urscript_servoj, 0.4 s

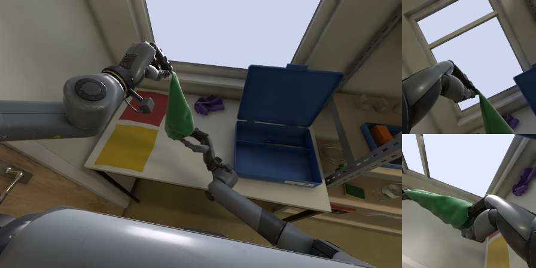R joints 10 16 -62 81 31 37 89, 456 129 1040, 0 93 38, 100 -1 1, 22, tips 16 27 124, 25 66 125, 6 66 125, -14 66 121. L joints -58 110 37 144 -21 -43 131, 496 174 1296, 65 -26 -72, -75 -1 -67, 0, tips 17 -38 125, 24 -52 125, 6 -52 125, -13 -48 121. Torso joints 836. Base. Head 10 56. Camera 120 12 1579, 55 10 -83, 17 -99 0
servoj([0.1663, 0.2799, -1.0795, 1.4155, 0.5349, 0.6474, 1.5577]) # right
rq_move(196) # right
set_thumb([0.016, 0.027, 0.124]) # right
set_index([0.025, 0.066, 0.125]) # right
set_middle([0.006, 0.066, 0.125]) # right
set_ring([-0.014, 0.066, 0.121]) # right
servoj([-1.0101, 1.9193, 0.6524, 2.5060, -0.3664, -0.7567, 2.2923]) # left
rq_move(255) # left
set_thumb([0.017, -0.038, 0.125]) # left
set_index([0.024, -0.052, 0.125]) # left
set_middle([0.006, -0.052, 0.125]) # left
set_ring([-0.013, -0.048, 0.121]) # left
set_torso([0.836])
set_base([0.000, 0.000, 0.0000])
set_head([0.1731, 0.9781])

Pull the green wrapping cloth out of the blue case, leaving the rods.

servoj([0.1424, 0.2473, -1.0659, 1.4618, 0.5305, 0.5885, 1.5172]) # right
set_ring([-0.015, 0.066, 0.121]) # right
set_thumb([0.021, -0.068, 0.112]) # left
set_index([0.022, -0.033, 0.117]) # left
set_middle([0.006, -0.042, 0.120]) # left
set_base([0.000, 0.000, -0.0005])
